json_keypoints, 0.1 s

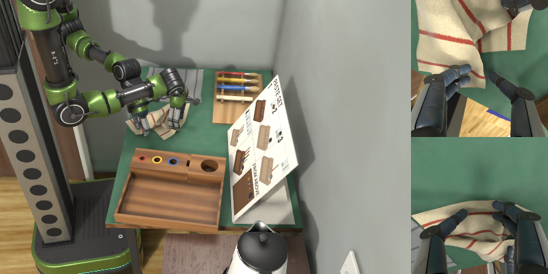R 436 -48 17, -2 0 -100, -48 -88 1, 44, tips 0 -30 145, 12 31 147, -12 31 147. L 299 -78 18, 7 3 -100, 29 -96 -1, 30, tips 0 24 146, 12 -23 146, -12 -23 146. Base. Camera 270 -1229 1017, 17 72 -67, 98 -20 3
{"right": {"points": [437.5, -48.2, 137.5, 450.9, -20.5, 17.2, 420.2, -76.2, 17.8], "thumb": [0.0, -29.9, 145.3], "index": [11.5, 30.8, 146.6], "middle": [-11.5, 30.7, 147.0]}, "left": {"points": [291.0, -81.5, 137.3, 306.5, -101.5, 17.3, 291.9, -53.6, 17.9], "thumb": [0.0, 24.2, 145.6], "index": [11.5, -22.8, 146.4], "middle": [-11.5, -23.1, 145.8]}, "base": [0.0, 0.0, 0.000]}

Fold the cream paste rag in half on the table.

{"right": {"points": [437.2, -48.4, 133.9, 450.6, -19.8, 13.6, 419.0, -77.5, 14.3], "thumb": [0.0, -32.9, 145.2], "index": [11.5, 30.8, 147.0], "middle": [-11.5, 30.8, 145.9]}, "left": {"points": [291.0, -81.3, 134.2, 306.1, -101.2, 14.2, 291.5, -53.2, 14.9], "thumb": [0.0, 24.5, 145.7], "index": [11.5, -22.9, 146.3], "middle": [-11.5, -22.9, 146.3]}}
